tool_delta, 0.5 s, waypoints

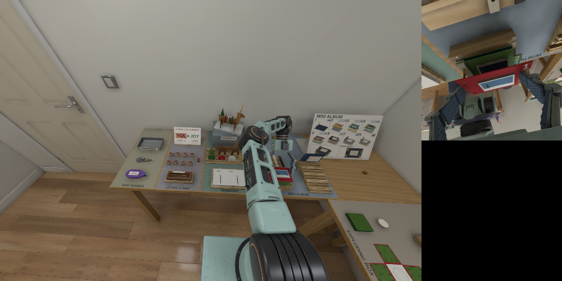R 389 684 436, -4 74 -67, 100 0 -6, 119. Base. Camera 781, 0 71 71, 100 0 0

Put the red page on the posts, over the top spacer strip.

R504500503501500499492 B500500500
